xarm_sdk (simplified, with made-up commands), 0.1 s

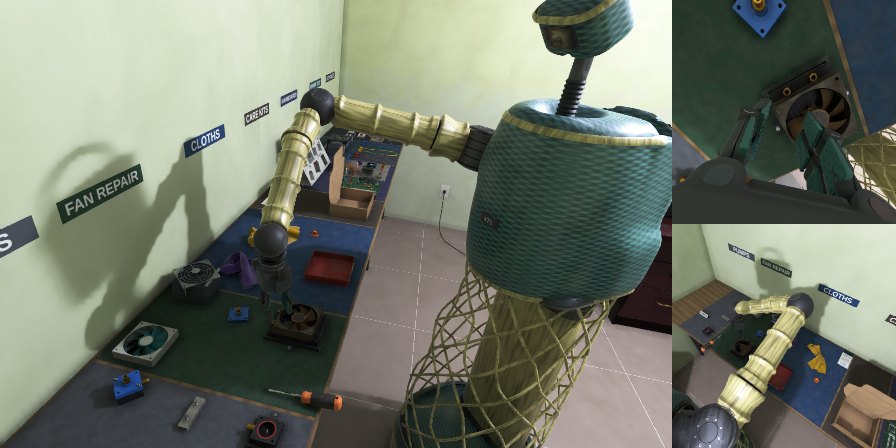R 734 -165 115, -6 -2 -100, -99 -15 7, 44. Base. Camera 941 659 858, -36 -80 -48, -92 38 6
arm.set_servo_cartesian([733.6, -165.3, 114.7, 176.2, -0.3, -81.5])
arm.set_gripper_position(334)
base.move(0.0, 0.0, 0.0)

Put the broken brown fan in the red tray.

arm.set_servo_cartesian([732.2, -163.9, 96.6, 176.1, -0.1, -81.5])
